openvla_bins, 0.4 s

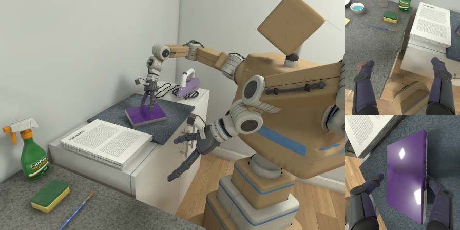R -133 -26 1075, -19 98 -6, -49 -4 87, 90, tips 0 -51 146, 0 56 146. L 7 124 631, -73 51 45, 11 -55 82, 126, tips 0 75 146, 0 -74 147. Camera 533, 5 -89 -45

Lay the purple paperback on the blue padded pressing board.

127 137 132 141 129 120 193 128 125 128 128 129 128 105 125 187 128 128 186 255 128 128 128 128 128 128
